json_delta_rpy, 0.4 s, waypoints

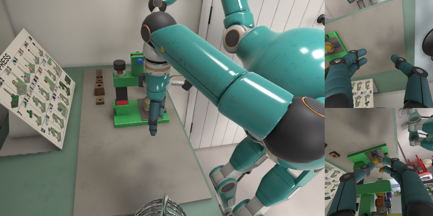R 356 -370 156, 18 43 -88, -90 43 3, 17, tips 0 -18 146, 12 16 147, -12 16 147. L 497 0 204, 0 -1 -100, 46 89 -1, 55, tips 0 37 146, 12 -36 147, -12 -36 147. Base. Camera 674 430 599, -33 -72 -61, -92 38 5

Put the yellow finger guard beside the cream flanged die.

{"right": {"position": {"x": -3.6, "y": -49.1, "z": 27.0}, "rotation": {"roll": -6.9, "pitch": 2.2, "yaw": -13.2}, "thumb": {"thumb_x": 0.0, "thumb_y": -0.1, "thumb_z": 0.6}, "index": {"index_x": 0.0, "index_y": -0.1, "index_z": 0.0}, "middle": {"middle_x": 0.0, "middle_y": -0.1, "middle_z": 0.0}}, "left": {"position": {"x": 0.3, "y": -0.1, "z": 0.2}, "thumb": {"thumb_x": 0.0, "thumb_y": 0.5, "thumb_z": 0.0}, "index": {"index_x": 0.0, "index_y": 0.2, "index_z": 0.0}, "middle": {"middle_x": 0.0, "middle_y": 0.1, "middle_z": 0.0}}}
